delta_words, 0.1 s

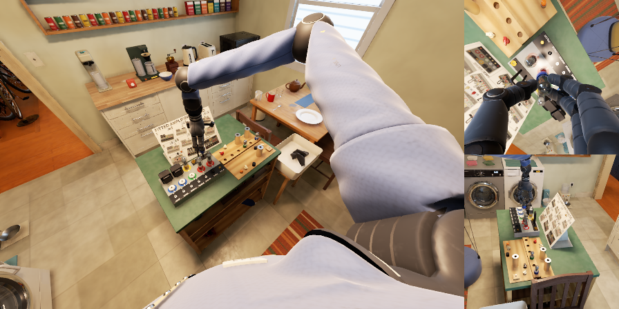R -166 616 601, 0 100 0, -3 0 -100, 15, tips 0 -17 176, 15 20 177, -15 19 178. Base. Head -17 49. Camera 1735, 1 76 65, 100 -1 0

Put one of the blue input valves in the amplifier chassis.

R left 51 down 1 near 43 cw 4 close 14t500529485i500477491m500477491 B500500500
